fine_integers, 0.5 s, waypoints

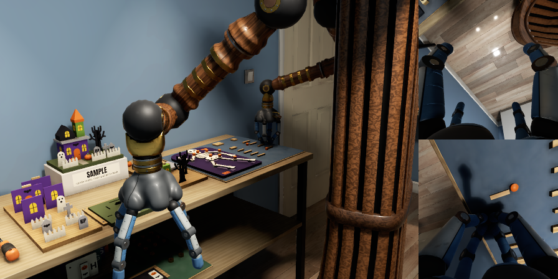R 490 -602 26, 1 1 -100, 98 17 1, 14, tips 0 -16 179, 16 -1 179, -1 18 179, -17 0 179. L 217 618 127, 0 0 -100, 0 -100 0, 195, tips 0 110 179, 110 0 179, 0 -110 179, -110 0 179. Base. Camera -286 1164 559, 52 -81 -26, -85 -53 -4
49020,-60203,2645,-20206,-24053,-137,1446,0,-1606,17893,1642,-67,17908,-54,1800,17933,-1672,32,17888,21717,61807,12671,31411,-10,-44,19540,0,10974,17884,10974,0,17884,4,-10978,17882,-10978,3,17882,0,0,0

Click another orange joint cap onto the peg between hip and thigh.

48790,-60298,2352,-20178,-24027,17,0,0,-842,17477,374,45,17253,-47,438,17282,-429,37,17255,21704,61746,12737,31415,-8,-35,19540,0,10974,17884,10974,0,17884,4,-10978,17882,-10978,3,17882,-6,-12,-3
